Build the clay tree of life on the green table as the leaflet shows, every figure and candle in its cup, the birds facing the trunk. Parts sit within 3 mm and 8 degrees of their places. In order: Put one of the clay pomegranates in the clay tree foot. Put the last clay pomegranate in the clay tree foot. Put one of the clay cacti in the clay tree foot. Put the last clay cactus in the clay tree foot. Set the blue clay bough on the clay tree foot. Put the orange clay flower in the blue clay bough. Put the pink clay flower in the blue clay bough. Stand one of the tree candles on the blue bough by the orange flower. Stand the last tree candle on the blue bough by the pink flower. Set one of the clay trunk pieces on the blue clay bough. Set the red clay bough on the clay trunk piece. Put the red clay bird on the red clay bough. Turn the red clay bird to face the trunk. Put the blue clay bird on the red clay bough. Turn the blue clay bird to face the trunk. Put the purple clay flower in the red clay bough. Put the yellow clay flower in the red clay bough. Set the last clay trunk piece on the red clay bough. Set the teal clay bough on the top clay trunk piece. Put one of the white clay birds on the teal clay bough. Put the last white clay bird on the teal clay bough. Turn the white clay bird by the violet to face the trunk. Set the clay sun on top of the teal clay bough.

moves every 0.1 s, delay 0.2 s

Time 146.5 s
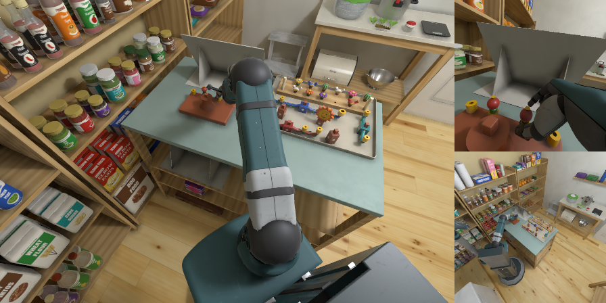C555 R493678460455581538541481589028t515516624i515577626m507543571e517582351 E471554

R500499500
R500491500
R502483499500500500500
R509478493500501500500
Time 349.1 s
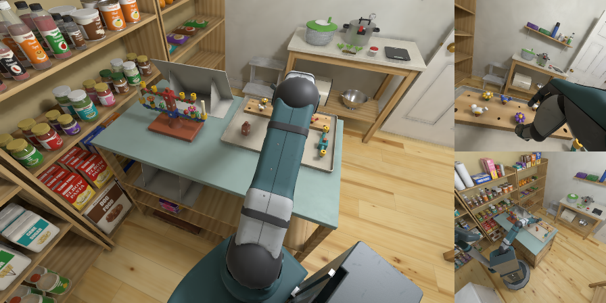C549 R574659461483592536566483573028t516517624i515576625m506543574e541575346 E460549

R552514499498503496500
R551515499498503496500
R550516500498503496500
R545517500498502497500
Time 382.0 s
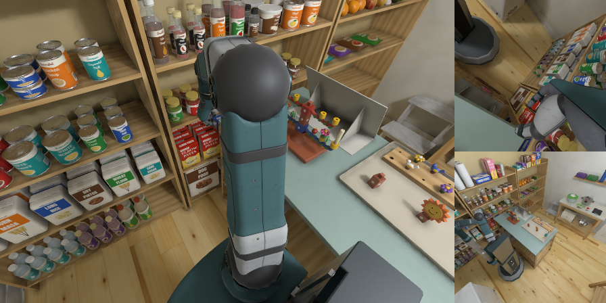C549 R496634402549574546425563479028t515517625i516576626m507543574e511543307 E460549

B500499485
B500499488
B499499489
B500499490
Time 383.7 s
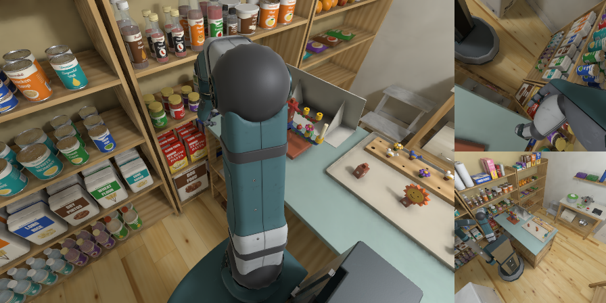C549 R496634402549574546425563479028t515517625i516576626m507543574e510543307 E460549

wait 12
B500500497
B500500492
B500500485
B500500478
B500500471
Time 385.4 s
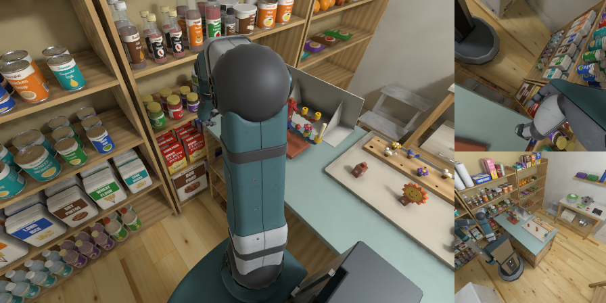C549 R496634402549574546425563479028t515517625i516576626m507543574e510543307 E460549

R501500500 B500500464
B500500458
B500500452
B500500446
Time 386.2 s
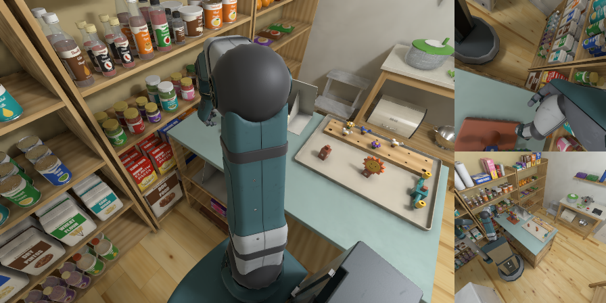C549 R497634402549574546425563479028t515517625i516576626m507543574e510543307 E460549

B500500424
B499500421
B499500418
B499500416
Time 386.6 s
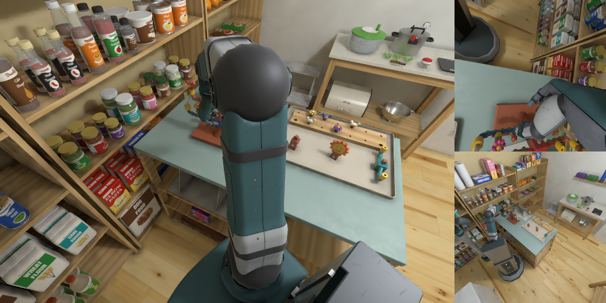C549 R497634402549574546425563479028t515517625i516576626m507543574e509543307 E460549

B500500414
B500500413
R501500500 B499500413
B499500413
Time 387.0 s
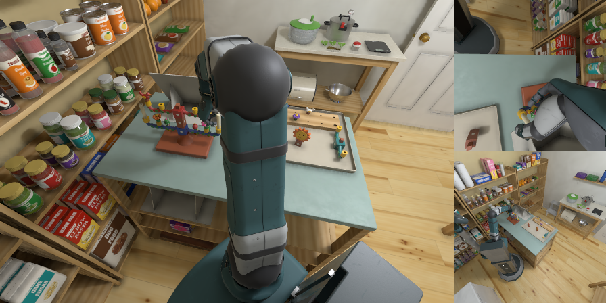C549 R497634402549574546425563479028t515517625i516576626m507543574e509543307 E460549

B499500413
B500500415
B500500417
B500500419
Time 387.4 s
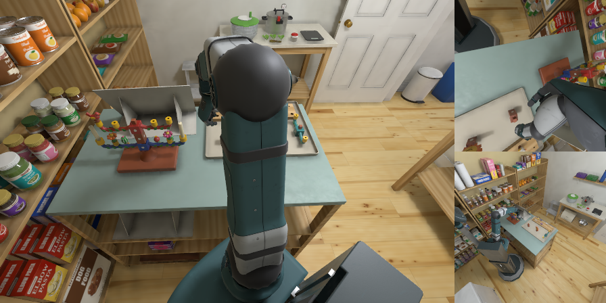C549 R497634402549574546425563479028t515517625i516576626m507543574e509543307 E460549

B499499422
B499499426
B499499429
B500499434
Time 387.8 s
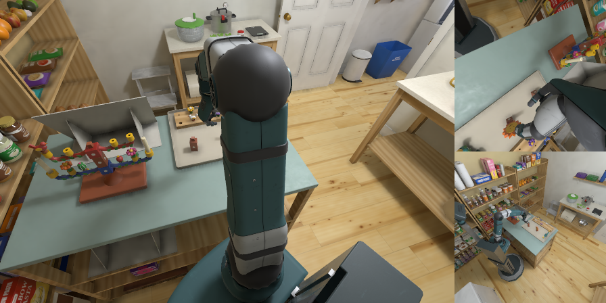C549 R497634402549574546425563479028t515517625i516576626m507543574e511543307 E460549

R500500500 B500499439
B500499444
B499499450
R500500499 B499499455
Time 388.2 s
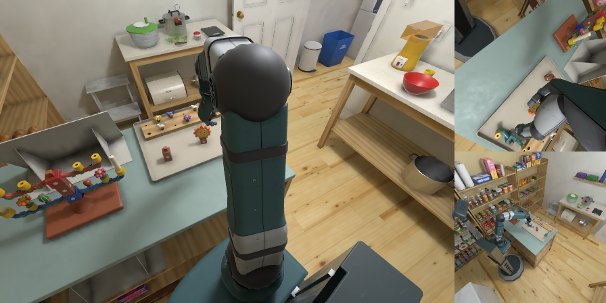C549 R497634402549574546425563479028t515517625i516576626m507543574e510543307 E460549

B499499461
R499499500 B500499468
B500499475
B500499482
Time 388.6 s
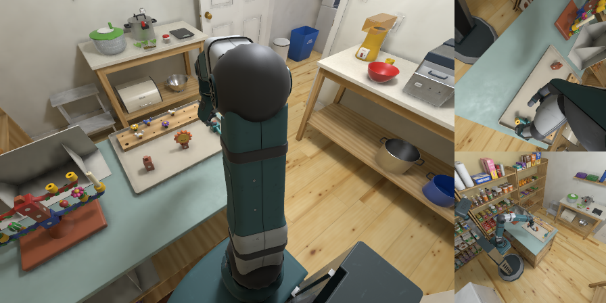C549 R497634402549574546425563479028t515517625i516576626m507543574e510543307 E460549

R499500500 B499499489
hold
hold
hold
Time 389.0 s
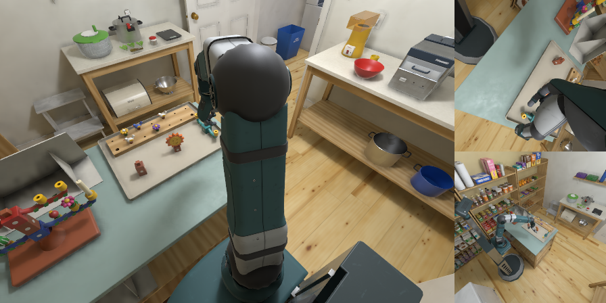C549 R496634402549574546425563479028t515517625i516576626m507543574e510543307 E460549

hold
R493503503501503502500 B500500500
R486506507502507503500
R478509511503511505500
R473510513504513507500
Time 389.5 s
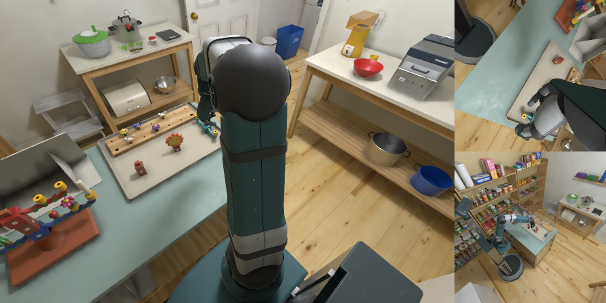C549 R496634402549574546425562480028t515517625i516576626m507543574e510543308 E460549

R471511514505515508500
R470512514505515509500
R469512514504515509500
R469511514503515510500
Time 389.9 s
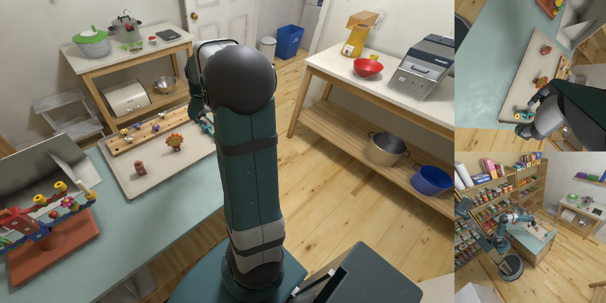C549 R485639407550577540417555499028t515517625i516576626m507543574e507546313 E460549

R469511514503515510500
R470511514503515511500
R471511514503515511500
R471511513503515511500
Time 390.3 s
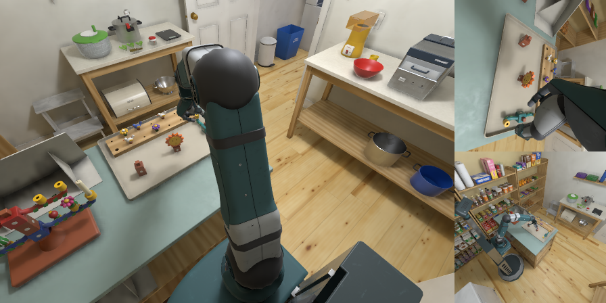C549 R473644413548582532412543521028t515517625i516576626m507543574e502549319 E460549

R471511513503514512500
R472511513503514512500
R472511513502514512500
R472511513501514512500
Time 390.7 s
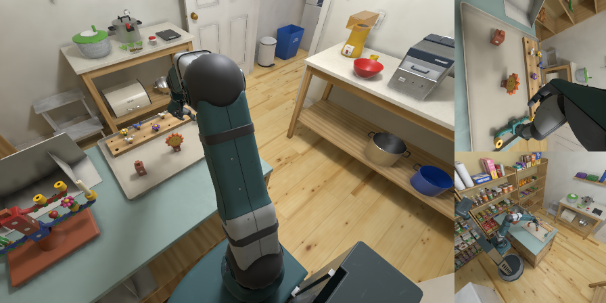C549 R461649419541588525413528541028t515517625i516576626m507543574e498554325 E460549

R473511513501514512500
R474510513501513513500
R474510513501513513500
R474511512501513513500
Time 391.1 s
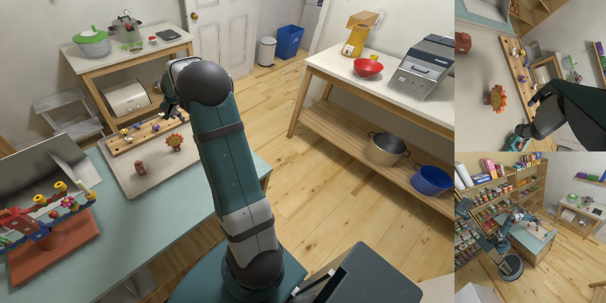C549 R449654425529594519420513559028t515517625i516576626m507543574e493559330 E460549

R474511512500513513500
R474511512500512514500
R475511512500512514500
R475511512500512514500
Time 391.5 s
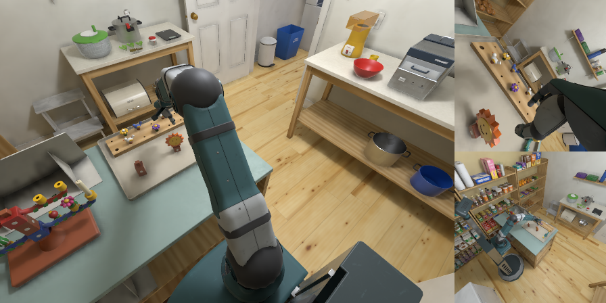C549 R439658429516597516431500572028t515517625i516576626m507543574e489565335 E460549

R475511513499512514500
R475511512499511514500
R476511512499511515500
R476511512499511515500
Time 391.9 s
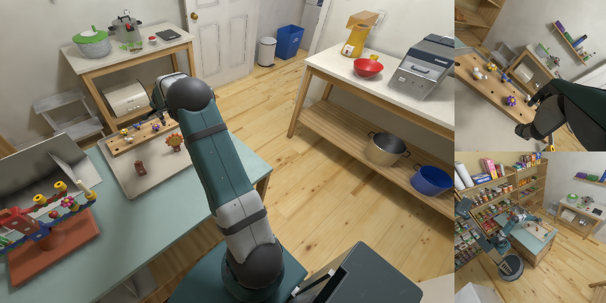C549 R427663435497599513448488584028t515517625i516576626m507543574e484572339 E460549

R476512512499511515500
R476512512498510515500
R476512512498510515500
R476512512498510516500
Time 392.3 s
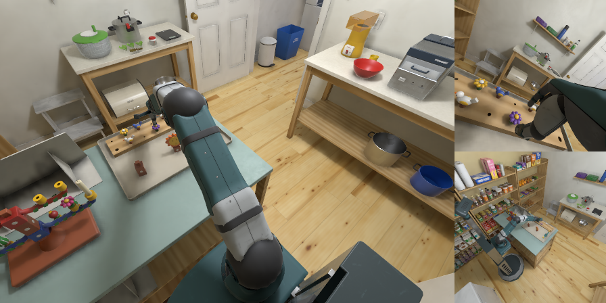C549 R417667440480597512463481591028t515517625i516576626m507543574e480580343 E460549

R477512512498509516500
R478512511498509515500
R480511510497508514500
R483510508498506512500
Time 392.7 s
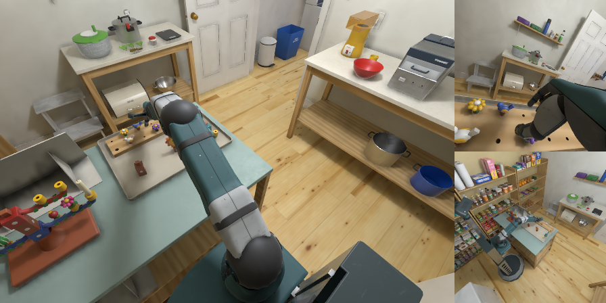C549 R404673446458590513484479596028t515517625i516576626m507543574e475591346 E460549

R488508506499504508500
R492506504499503506500
R496505503
R498504502500501502500
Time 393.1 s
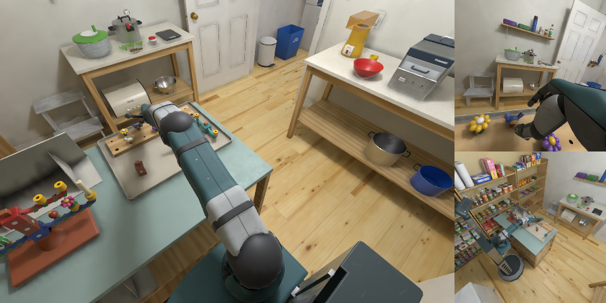C549 R397677449445582514496480598028t515517625i516576626m507543574e472601348 E460549

R500504501
R500502500
hold
hold
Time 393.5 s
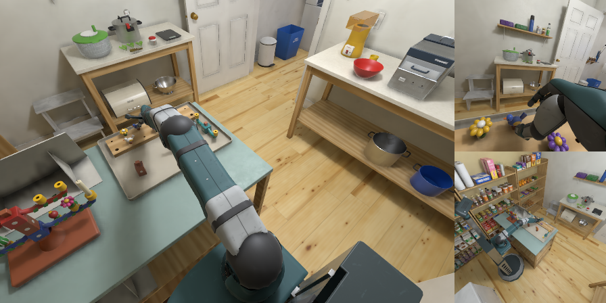C549 R395679450442580515499481598028t515517625i516576626m507543574e472604349 E460549

hold
R496506501
R492512502500499500500
R489516502
R489515502500499500500
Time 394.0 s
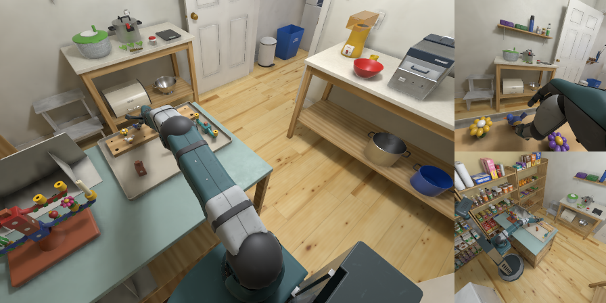C549 R395679450442580515499481598028t515517625i516576626m507543574e471605349 E460549

R491513502
R493510502501499500500
R495507501
R497505501
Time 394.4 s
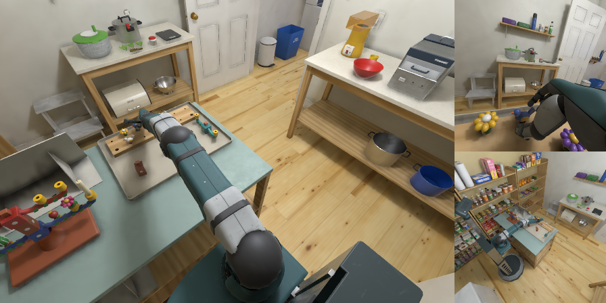C549 R390686451442580514497481598028t515517625i516576626m507543574e470615350 E460549

R498502501
hold
hold
hold
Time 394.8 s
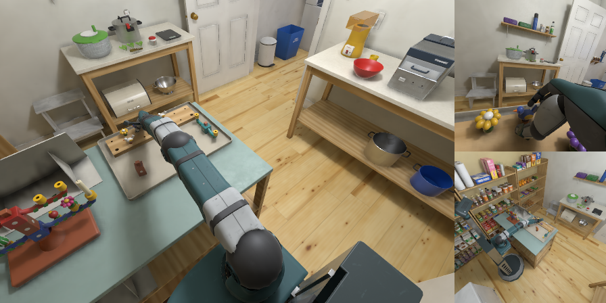C549 R389688452442580514497481598028t515517625i516576626m507543574e469619350 E460549

Rt500506500i500495500
hold
Ri500495500
Rt500505500i500495500
Rt500505500i500495500
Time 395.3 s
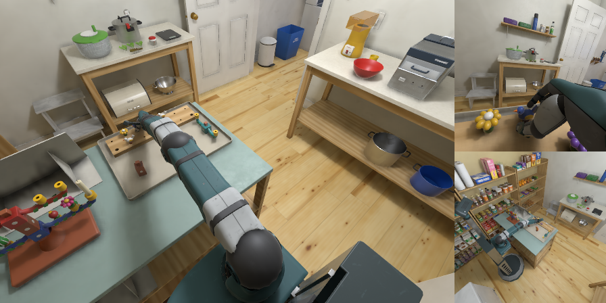C549 R389688452442580514497481598021t515521625i516572626m507543574e469619350 E460549

Rt500505500i500495500
Rt500505500i500495500
Rt500505500i500495500
Rt500505500i500494500
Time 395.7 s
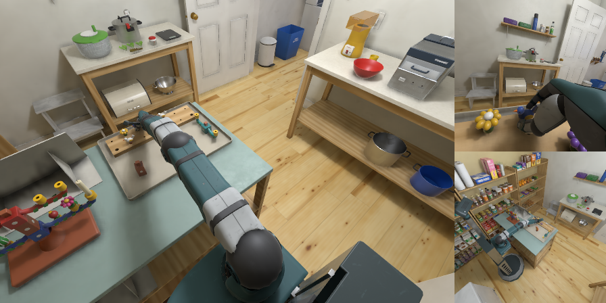C549 R389688452442580514497481598013t515527625i516567626m507543574e469619350 E460549

Rt500505500i500494500
Rt500503499i500497499
Rt500506498i501494498m500500498
Rt500508497i501493497m500500497
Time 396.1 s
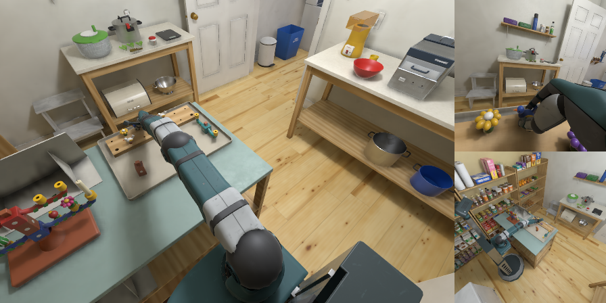C549 R389688452442580514497481598008t516530625i515563626m507543574e469619350 E460549

Rt500509498i501492498
R500496500m500500497
R500489500m500500497
R500481498m500500497
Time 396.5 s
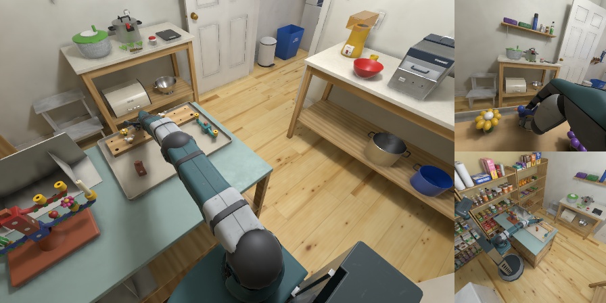C549 R389688452442580514497481598006t516531624i515562625m507543571e469619350 E460549

R500475494
R499472486500499500500m500500497
R498472475500498500500
R497472464500497499500
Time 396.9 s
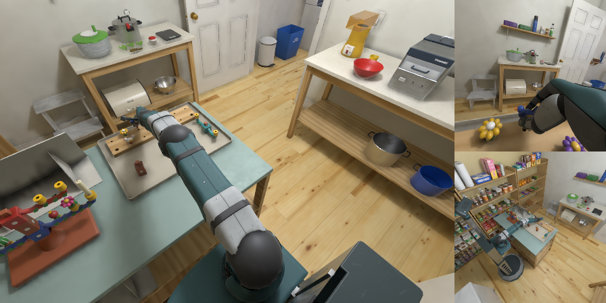C549 R389680450442580514496480598006t516531625i515562626m507543568e469612349 E460549

R496473456499496499500m500500497
R495474452499495499500
R495476450500495500500
R495477449500495500500m500501499
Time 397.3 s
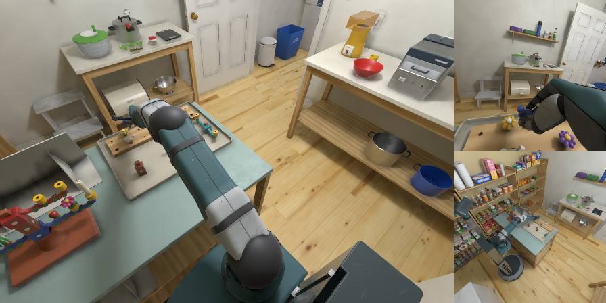C549 R388670437441580511492480598006t516531625i515562626m507543566e470591343 E460549

R495477449499494499500
R494477449499494499500
R494477449499494500500
R494477448499494500500
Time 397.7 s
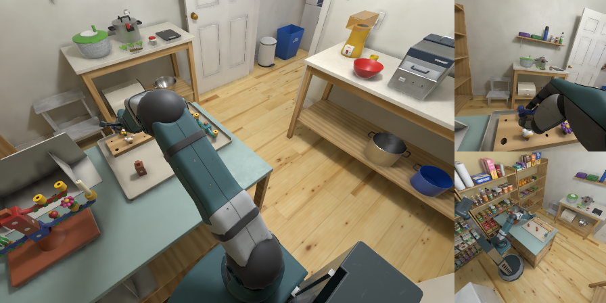C549 R386658414441580507484480597007t516531625i515562626m507544564e472573332 E460549

R494477448499493500500
R494477448500493499500
R493477448500493499500
R493477448499493500500
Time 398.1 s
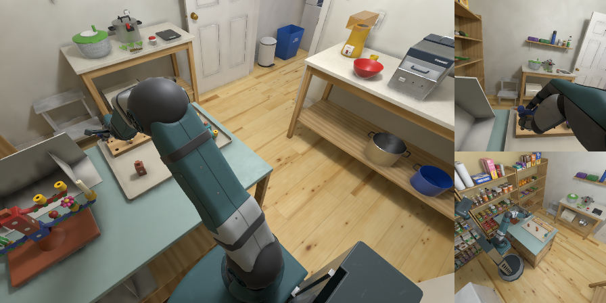C549 R385649392440580501476480595007t516531625i515562626m507544563e476561320 E460549

R494478448499493500500
R494478448499492499500
R494477449500492499500
R493477448500492500500
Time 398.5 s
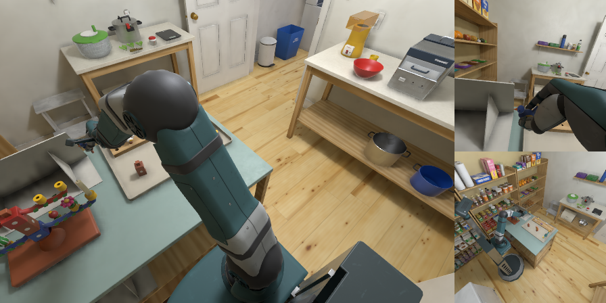C549 R383640374440580496467480592007t516531625i515562626m507544563e481551308 E460549

R493477448499491500500
R494479450499491500500
R494481454500492500500
R495485461500493500500
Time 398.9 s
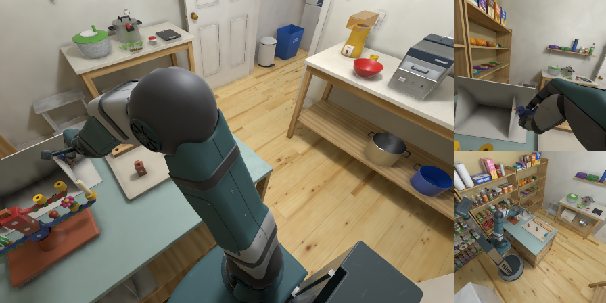C549 R381631352441580489457480588007t516531625i515562626m507544563e489545297 E460549

R496490470499495500500
R497496480499496500500
R498501488
R498503494
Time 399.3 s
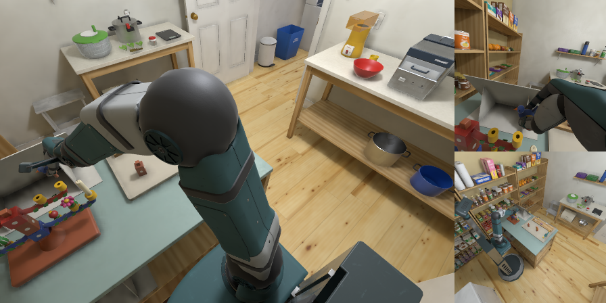C549 R380624337443580484449480583007t516531625i515562626m507544563e494542291 E460549

R499504498
R499503499
R500502500
R500501500
